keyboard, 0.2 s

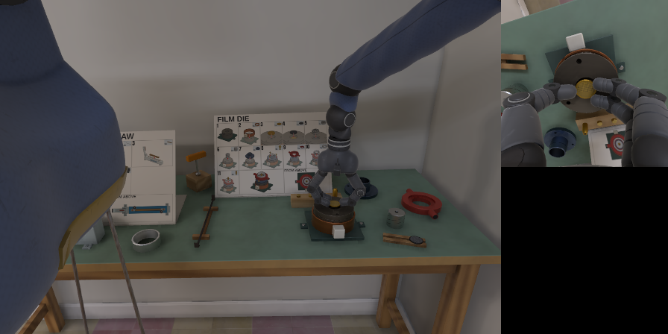R 229 512 864, 0 100 0, -95 0 32, 23, tips 0 -24 158, 15 22 159, -15 21 160. Base. Camera 1410, -2 41 91, 100 4 0

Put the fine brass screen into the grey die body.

> f3 x15
